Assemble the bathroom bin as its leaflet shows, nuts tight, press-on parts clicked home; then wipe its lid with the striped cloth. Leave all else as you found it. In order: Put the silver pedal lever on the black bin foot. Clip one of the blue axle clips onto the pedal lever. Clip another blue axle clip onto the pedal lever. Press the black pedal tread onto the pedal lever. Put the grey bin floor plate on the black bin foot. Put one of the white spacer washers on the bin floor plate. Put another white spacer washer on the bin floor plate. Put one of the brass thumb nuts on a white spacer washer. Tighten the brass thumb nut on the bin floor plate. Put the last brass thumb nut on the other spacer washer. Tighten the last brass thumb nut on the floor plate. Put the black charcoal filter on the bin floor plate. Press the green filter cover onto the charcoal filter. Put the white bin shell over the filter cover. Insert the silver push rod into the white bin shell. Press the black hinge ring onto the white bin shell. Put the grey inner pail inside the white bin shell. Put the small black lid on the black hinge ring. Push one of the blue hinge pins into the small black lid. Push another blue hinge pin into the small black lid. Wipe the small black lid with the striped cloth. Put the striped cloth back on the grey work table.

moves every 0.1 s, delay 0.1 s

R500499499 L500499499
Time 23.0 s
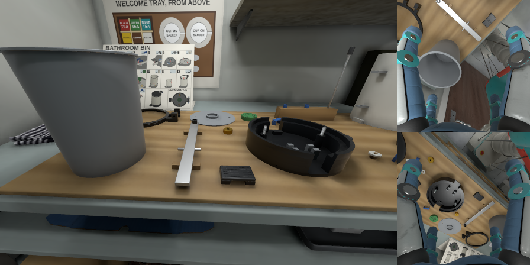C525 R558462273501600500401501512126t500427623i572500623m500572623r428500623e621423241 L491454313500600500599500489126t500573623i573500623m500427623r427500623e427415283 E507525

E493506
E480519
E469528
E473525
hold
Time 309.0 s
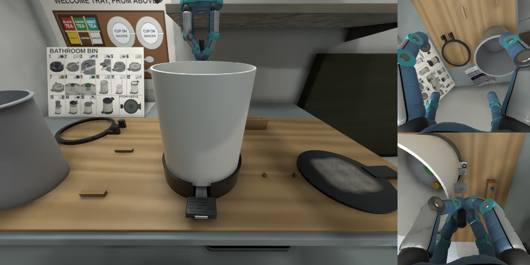C532 R501506341504600498572499570000t500493622i505500622m500505621r492500622e554461295 L431473314500598521542519411115t500564623i565500623m500435623r435500623e374442264 E500532

Rt500499500i501500500m500501500r499500500
Rt500499500i501500500m500501500r498500500
Rt500499499i500500499
Rt500500499
Rm500499499
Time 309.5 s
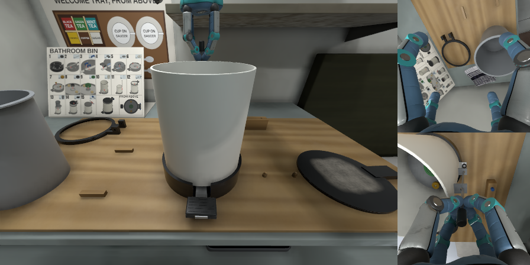C532 R501506341504600498572499570004t500490622i509500623m500507622r490500623e554461295 L431473314500598521542519411115t500564623i565500623m500435623r435500623e374442264 E500532

R500497499
Rt500497500i502500499m500503499r497500500
R500497498t500494500i506500500m500507500r495500500
Rm500507501
Rt500497501i505500501
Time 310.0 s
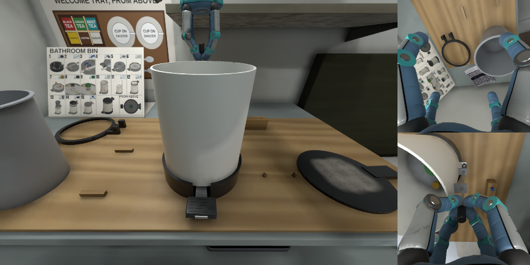C532 R501505341504600498572499570012t500486622i512500622m500511622r487500623e554460295 L431473314500598521542519411115t500564623i565500623m500435623r435500623e374442264 E500532

Rm500503501
R500498500
R500497499
R500497499
R500497499m500501500
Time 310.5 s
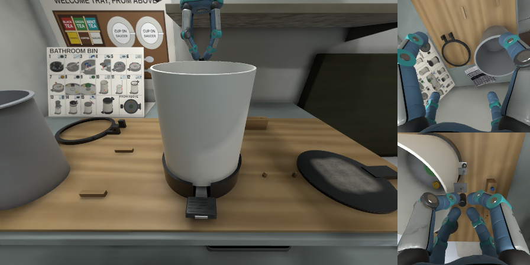C532 R501505341504600498572499570017t500484623i515500623m500515623r485500623e554460295 L431473314500598521542519411115t500564623i565500623m500435623r435500623e374442264 E500532

R500497499r499500500
hold
hold
hold
R500494499
R501489498
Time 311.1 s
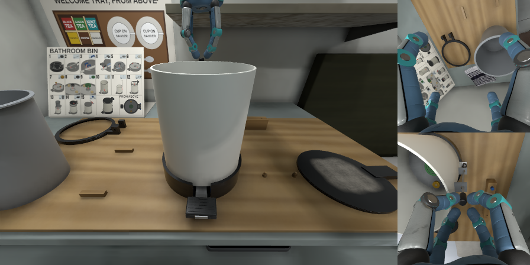C532 R501504341504600498572499570018t500484623i515500623m500516623r484500623e553460295 L431473314500598521542519411115t500564623i565500623m500435623r435500623e374442264 E500532

R507483496501500500500e510487500
R516478492502500500500e525486501
R529477487503500500500
R539479483504500501500
R544480481504500501500
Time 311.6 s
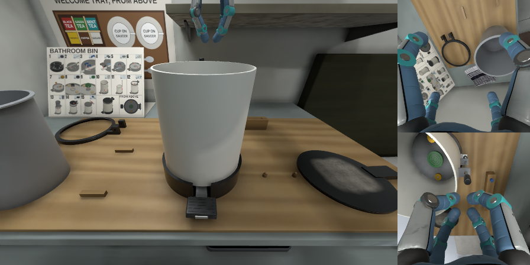C532 R511495337504600502572496570018t500484623i515500623m500516623r484500623e570454296 L431473314500598521542519411115t500564623i565500623m500435623r435500623e374442264 E500532

R545480480504500501500
R546480480504499500500
R546481480504499500500e550489483
R545481480504499501500e550481476
R546480479505500501500e547482473
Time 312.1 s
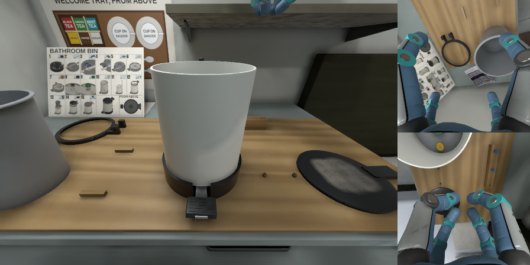C532 R535485327502599510571492570018t500484623i515500623m500516623r484500623e599448288 L431473314500598521542519411115t500564623i565500623m500435623r435500623e374442264 E500532

R545480479504500500500e544490472
R545481480504499500500t500496500i505500500m500505500r496500500e540494471
R544482482504499500500t500495500i506500500m500506500r495500500
R540484482503500501500
R530487486503500500500
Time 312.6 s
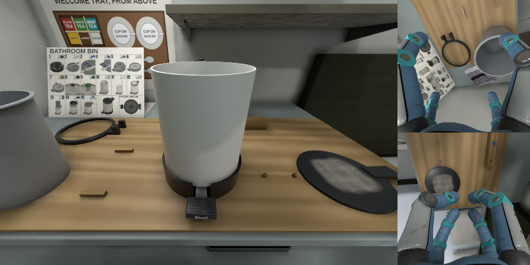C532 R560476317500598519571487570026t500480623i519500623m500520623r481500623e621444271 L431473314500598521542519411115t500564623i565500623m500435623r435500623e374442264 E500532

R518491491
R508495496
R502498499500500500500
hold
hold
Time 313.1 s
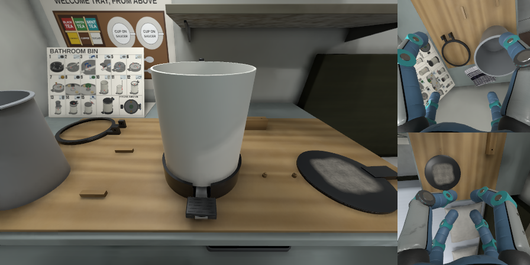C532 R567473314500598521570485569029t500479623i521500623m500522623r479500623e625444267 L431473314500598521542519411115t500564623i565500623m500435623r435500623e374442264 E500532

B500500499
B498500492
B493500479
L501498498 B489500464
R501497495 B485499451
